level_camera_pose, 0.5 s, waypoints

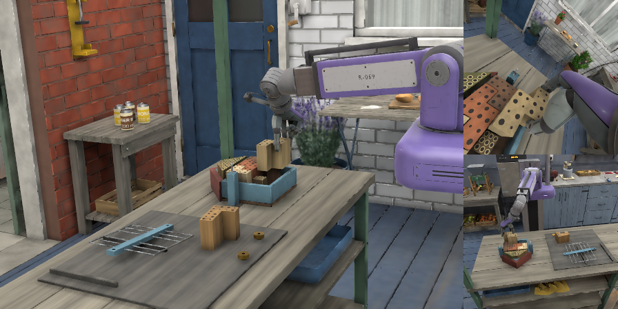R 127 528 1920, -6 100 -1, 44 3 90, 62, tips 15 7 123, 23 85 123, 6 83 123, -8 29 64, -17 31 56. Base. Camera 674, -1 28 96, 100 5 0
R532632730494600499544503590062t500500500i500500500m500500500r500500500l500500500 B500500500

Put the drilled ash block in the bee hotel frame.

R532635730494600499544503590047t502530494i499489500m500486498r500500499l501499501
